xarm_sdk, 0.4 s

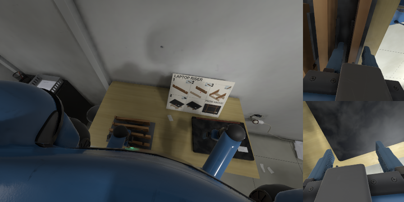R 352 -301 882, 10 -4 -99, 0 -100 4, 94. L 200 221 789, 0 0 -100, -99 -12 0, 42. Base. Camera 95 19 1603, 49 15 -86, 29 -96 0
right.set_servo_cartesian([351.8, -301.0, 881.6, 178.0, -5.8, 0.0])
right.set_gripper_position(850)
left.set_servo_cartesian([199.8, 221.0, 788.8, 179.9, 0.0, -82.9])
left.set_gripper_position(384)
base.move(0.0, 0.0, 0.0)

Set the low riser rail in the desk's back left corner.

left.set_servo_cartesian([199.9, 221.0, 788.5, 179.9, 0.0, -82.9])
left.set_gripper_position(3)
base.move(-0.1, -0.2, 0.0)
